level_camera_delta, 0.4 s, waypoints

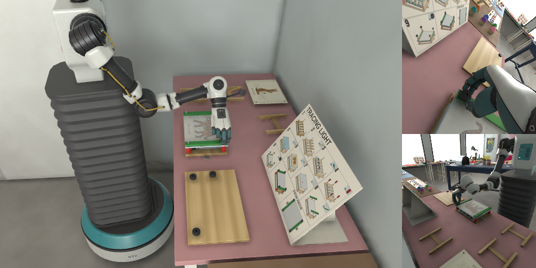R 99 829 1007, 0 100 -1, 13 -1 -99, 13, tips 6 33 123, 25 61 125, 7 60 125, -11 42 56, -22 42 51. Base. Camera 906, 0 62 78, 100 -1 0

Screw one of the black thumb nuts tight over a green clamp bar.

R500498501501519500487t522528488i496483494m499486494r500501500l500500500 B500500500
